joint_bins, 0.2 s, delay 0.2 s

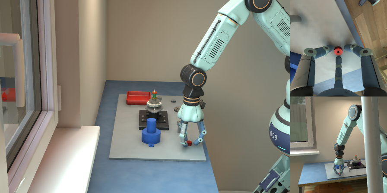R joints -2 30 108 -1 32 -95, 451 14 25, 0 0 -100, -13 99 0, 34, tips 0 -25 146, 22 13 147, -22 12 146. Torso joints 241. Base. Camera 1174 1484 781, -33 -88 -34, -94 34 3

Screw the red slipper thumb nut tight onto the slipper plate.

128 128 128 128 128 128 8 128 133 126 120 123 124 136 124 124 128 128 128 128
